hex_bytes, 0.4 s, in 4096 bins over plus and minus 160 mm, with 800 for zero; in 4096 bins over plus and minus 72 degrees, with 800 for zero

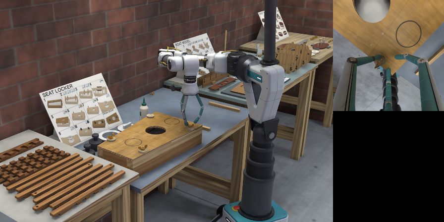R 119 844 1961, 0 100 -1, 47 1 88, 45, tips 0 -29 199, 25 14 199, -25 15 199. Base. Camera 971, 0 37 93, 100 -1 0

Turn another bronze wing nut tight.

79284B8027FF80D965D23800800800800800800800800800800800800
